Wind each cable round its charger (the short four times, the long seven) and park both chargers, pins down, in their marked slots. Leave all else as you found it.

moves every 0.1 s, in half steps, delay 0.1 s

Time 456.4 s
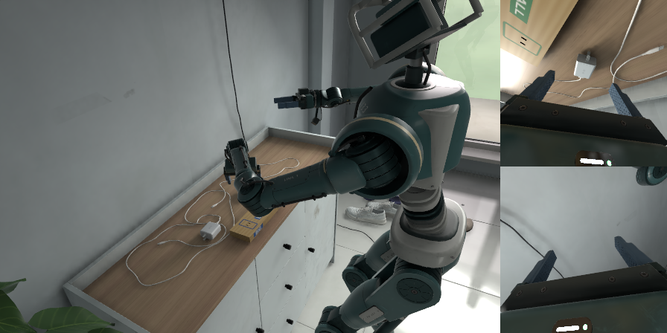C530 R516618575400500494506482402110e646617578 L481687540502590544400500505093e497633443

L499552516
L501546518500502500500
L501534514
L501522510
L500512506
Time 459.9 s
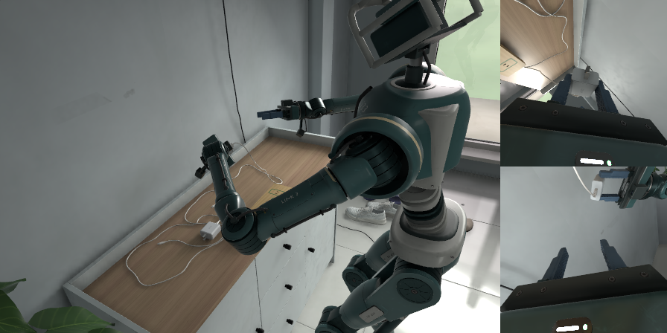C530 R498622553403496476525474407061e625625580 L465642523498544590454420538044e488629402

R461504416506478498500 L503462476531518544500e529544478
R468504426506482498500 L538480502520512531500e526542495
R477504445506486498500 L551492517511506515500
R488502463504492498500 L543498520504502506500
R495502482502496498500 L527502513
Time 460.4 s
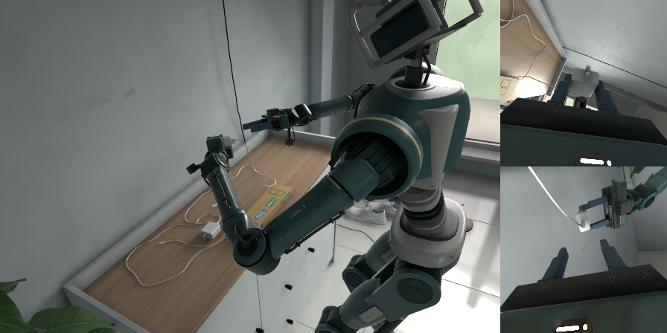C530 R487623532409499458541477412061e608622581 L468633519501520598490403520044e494637396

R498500494502498500500 L512500505
hold
hold
R502500500500500500473 L512502503
L524504507
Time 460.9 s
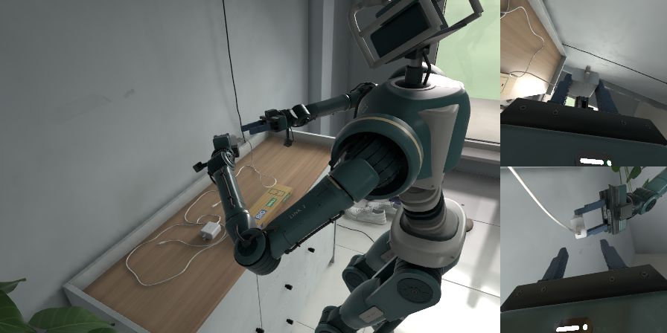C530 R487623529410500457542478412061e606621581 L472633520501520598490403520044e494637396

R500500500 L537508512
L543506516
L541494518
L533478516
L519468513
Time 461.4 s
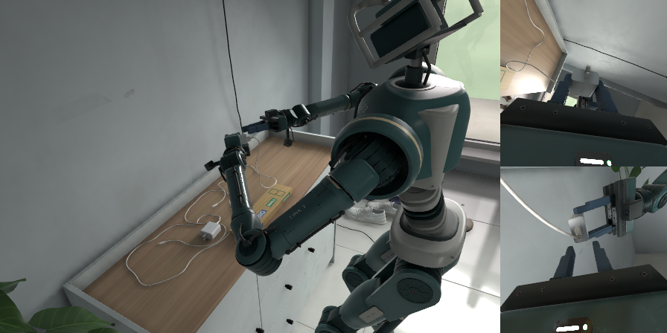C530 R487623529410500457542478412034e606621581 L481634524501520598490403520044e495639397

L507466512
L502470508
L502480506
L500488502
hold
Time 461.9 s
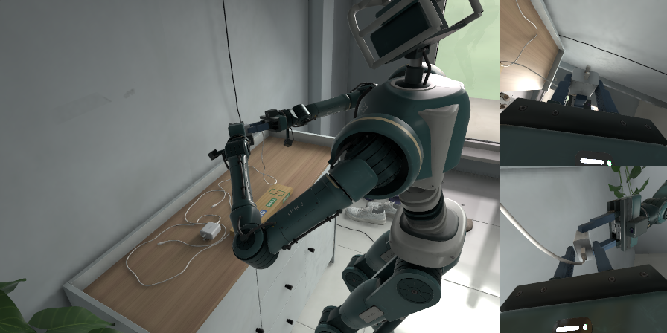C530 R487623529410500457542478412034e606621581 L483626527501520598490403520044e493637401

hold
R500500500500500500466
hold
hold
hold
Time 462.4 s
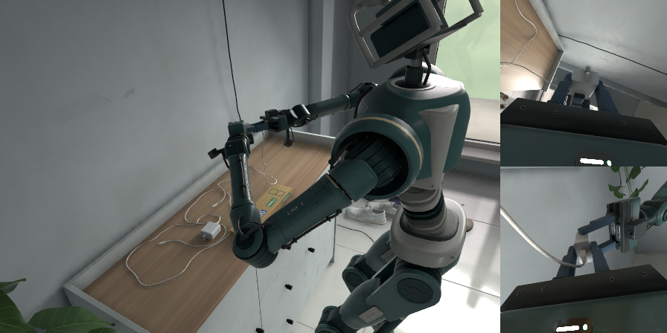C530 R487623529410500456543478412027e606621581 L483626527501520598490403520044e493637401

hold
hold
L500500500500500500524
hold
hold
hold
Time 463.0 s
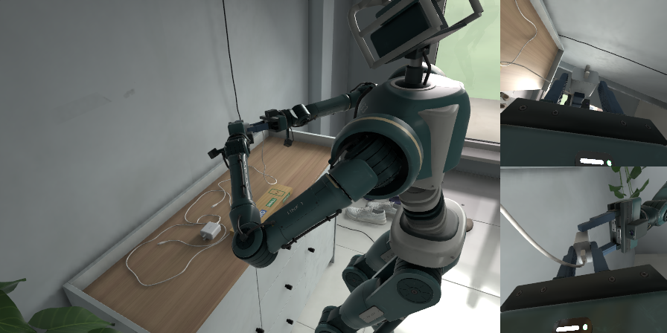C530 R487623529410500457542478412027e606621581 L483626527501521598490403521061e493637402

hold
hold
L503498476
L506492434502500502500
L505492416510490505492
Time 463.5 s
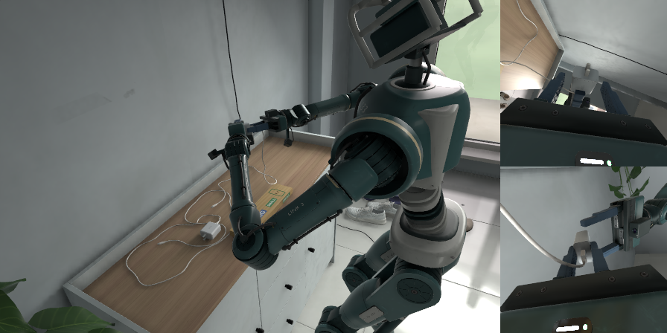C530 R487623529410500456542478412027e606621581 L484625520501520598491402520068e494636394

L500502434525476511500
L496512460535468514500
L493516478541464518500
L489518485541462518500
L487520487535462514500
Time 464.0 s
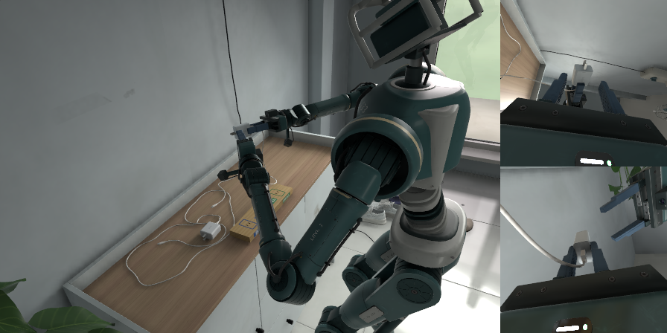C530 R487623529410500456542478412027e606621581 L483627510476492597501400492060e511651386

L489520489529468510500
L494514492521478509500
L496510494512486505500
hold
hold
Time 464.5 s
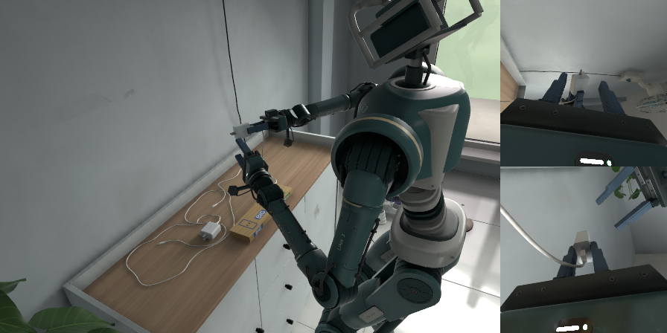C530 R487623529410500457542478412027e606621581 L482631508459471586513404474060e537668395

hold
R500500500473498487500 L498498506500500500484
R500500500444498473500 L495498512
R500498500426498464500 L491496517
R502498500418500459500 L491496519
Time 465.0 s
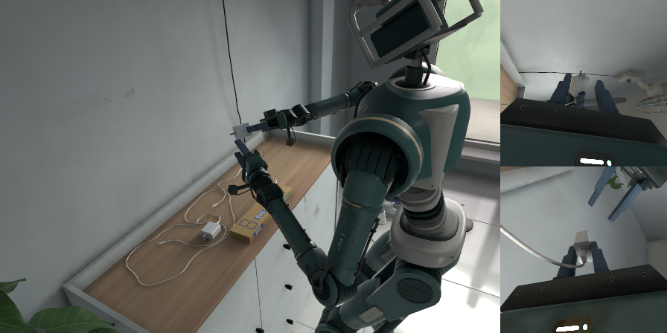C530 R487623529410500456538450423027e605620582 L481630509458471586513404474044e537668397

R500498500420502458500 L491496519
R500500498430502466500 L493496516
R500500500448502475500 L495498512
R500500500469500484500 L496500508
R500498500486500493500 L498498504
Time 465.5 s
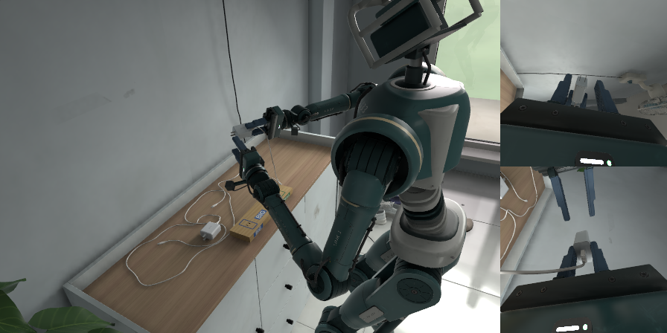C530 R487623529410500456514406470027e606621581 L479630514458471586513404474044e534668402

hold
hold
hold
L495494512502500500483
L489490527
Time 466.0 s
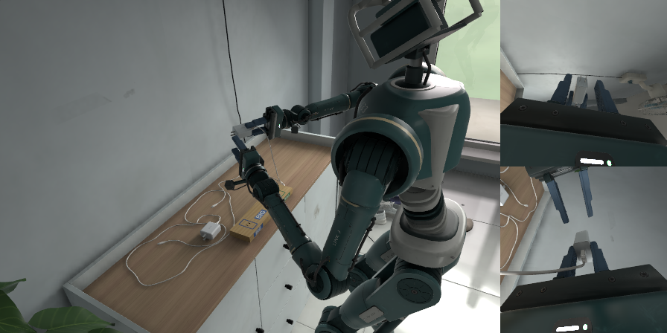C530 R487623529410500456513404473027e606621581 L479629514458471586513404474043e534668403

L484486543
L481484547
L482486539
L487492525
L495496510
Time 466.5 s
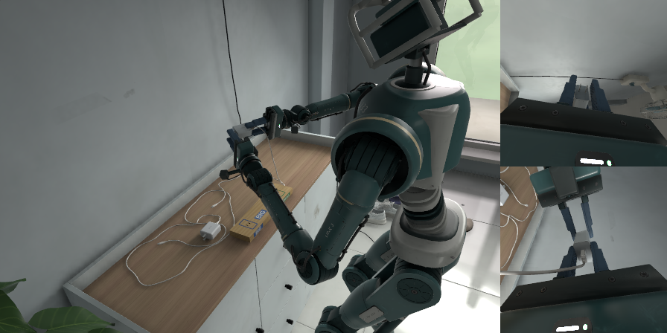C530 R487623529410500456513404473027e606621581 L474625525459470586513405473027e529667414

hold
R500500500
L500500500500500500473
hold
hold
hold
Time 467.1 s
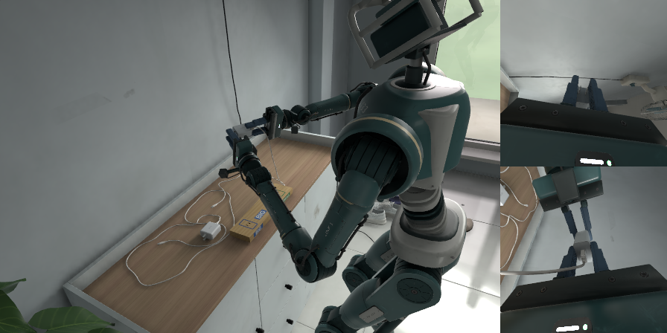C530 R487623529410500457513404473027e606621581 L474625526459470586513405473016e529667415

hold
hold
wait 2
R500498500498500500514
hold
hold
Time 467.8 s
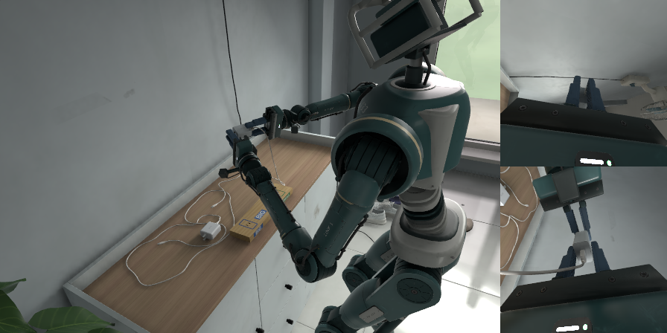C530 R487623529410500457512404474038e606621581 L474626526459471586513404473013e529667415

L500498500500500500500
R500502500500500500537
hold
hold
hold
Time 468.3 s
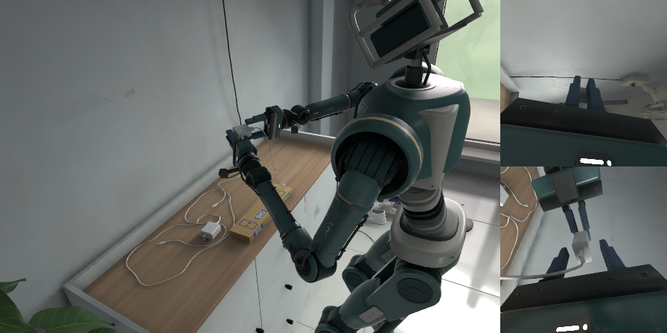C530 R487623529410500457513404474063e606621581 L474626526459471586513404474013e529667415

hold
hold
R500500500508500504500
R502500498521498511500 L496498498
R502500498541498522500 L492498494
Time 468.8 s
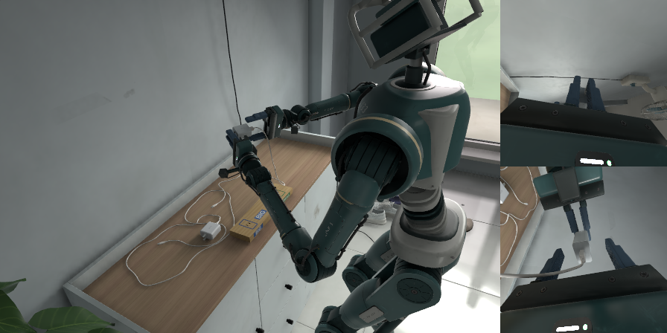C530 R487623529410500456515406469078e606621581 L474625526459471586513404474013e529667415

R500500500564498532500 L486500493
R500500500582498541500 L479500491
R500500500595500549500 L477500489
R500500500601500552478 L479500489
R500500500605500552500 L484498493
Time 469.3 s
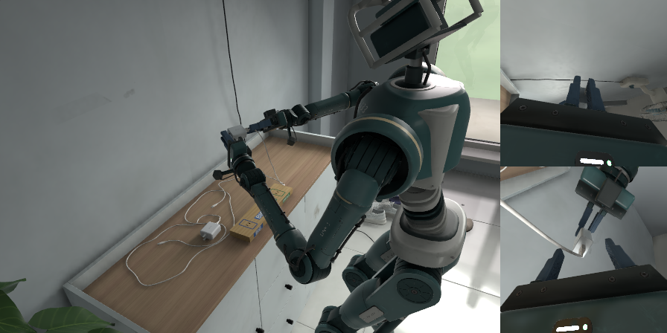C530 R487623529410500455541458419078e606620582 L469625523459471586513404474013e525665412

R500500500593502547500 L490498495
R500500500568502534500
R500500500541502520500
R500500500516502507500 L500500500
R500500500504500502500
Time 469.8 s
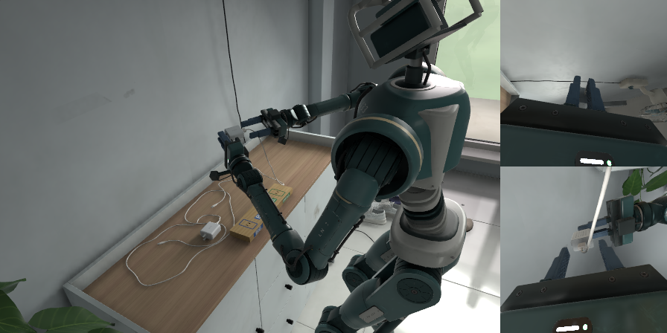C530 R487623529410500457541529414056e606622581 L467625522458471586513404474013e523664411

hold
hold
R500502500498500500494 L502500502
L508500502
L512500501
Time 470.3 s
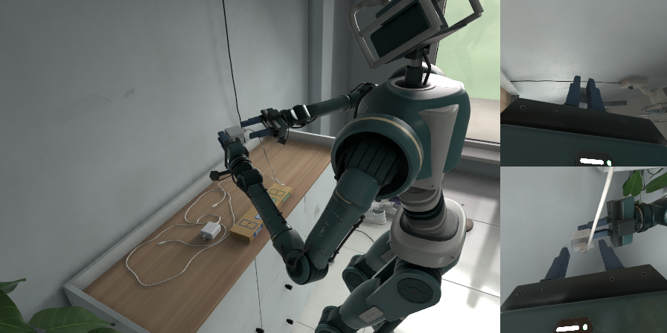C530 R487623529410500456541529414051e606622581 L467625522458471586513404474013e523664411

L512500501
L510500501
L510500503
L510500503
L510500505
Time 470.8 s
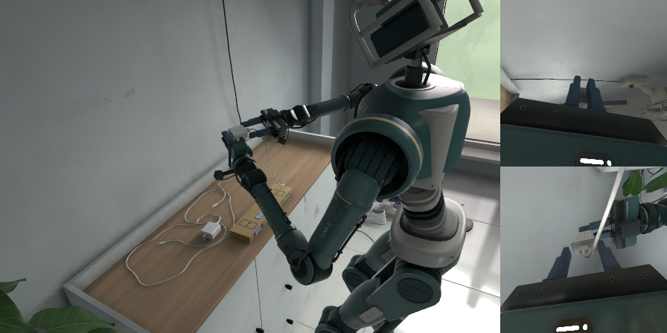C530 R487623529410499456541529414050e606622581 L471625523458471586513404474013e526666412

L510500505
L510500505
L510500503
L510498505
L508498506
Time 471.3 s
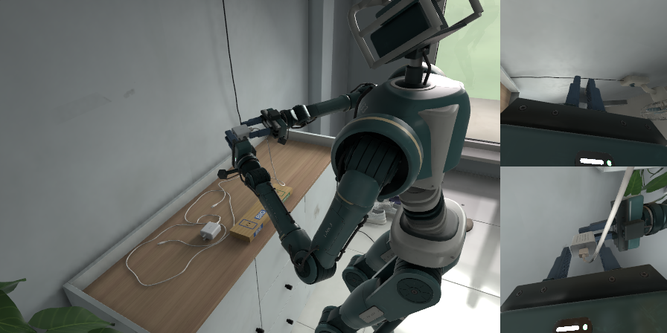C530 R487623529410499456541529414050e606622581 L473626524458471586513404474013e528667413

hold
hold
R500500500500500500460
R500500500500500500460
R500500500500500500460
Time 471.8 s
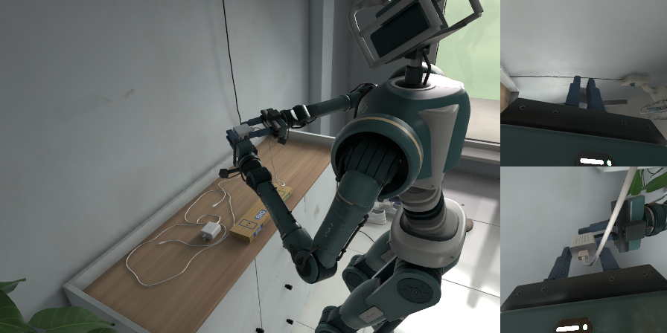C530 R487623529410499456542529414045e606622581 L474625525459471586513404474013e529667414

R500500500500500500490
R500500500500500500490
R500500500500500500490
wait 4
L500500500500500500514
hold
hold
hold
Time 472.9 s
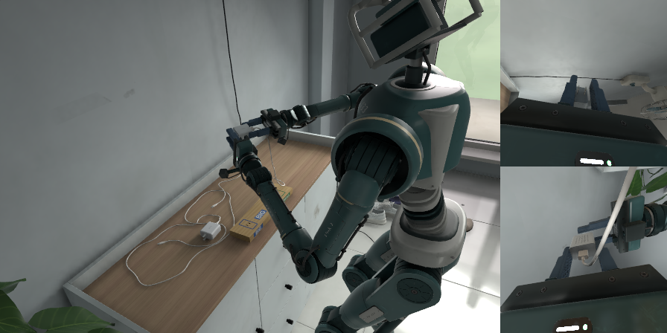C530 R487623529410500456542529414044e606622581 L474625525459471586513404474027e529667414

L504502494500500500533
L514510473
L525518450498500502540
L540528430494498508539
L548536429485496523500
